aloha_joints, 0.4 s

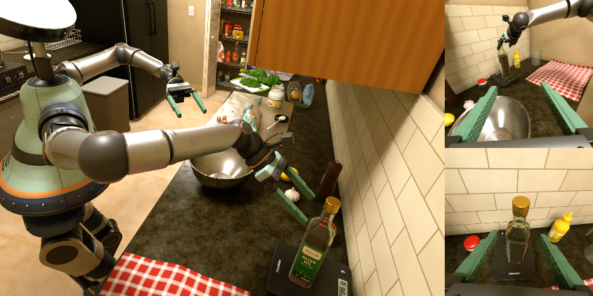R joints -19 117 13 93 -120 64 83, 501 -620 269, 46 -67 -58, -83 -56 -1, 75. L joints 102 25 -96 97 -22 22 -60, 424 -150 303, -2 -97 -24, -100 2 0, 79. Torso joints 394. Camera 79 -895 715, 45 70 -56, 87 -49 8
[1.779, 0.429, -1.676, 1.699, -0.390, 0.385, -1.045, 0.98, -0.330, 2.044, 0.225, 1.629, -2.089, 1.121, 1.451, 0.94, 0.394]

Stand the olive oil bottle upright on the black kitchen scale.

[1.780, 0.429, -1.676, 1.699, -0.390, 0.384, -1.044, 0.98, -0.197, 2.024, 0.189, 1.799, -2.103, 1.247, 1.507, 1.00, 0.394]
